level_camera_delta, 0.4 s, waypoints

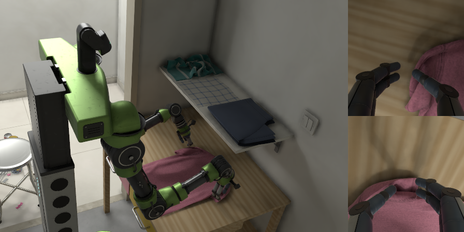R 363 1313 1238, -1 100 0, -70 -1 -71, 36, tips 0 -27 146, 12 26 147, -12 26 147. L 204 1314 1610, 24 93 27, 59 8 -81, 22, tips 0 20 145, 12 -19 147, -12 -19 147. Base. Camera 2104, 6 58 81, 99 -10 0

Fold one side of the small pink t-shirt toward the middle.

R506511507500500500499t500501500i500499500m500500500 L502509488496500508501t500500500i500499500m500500500 B500500500
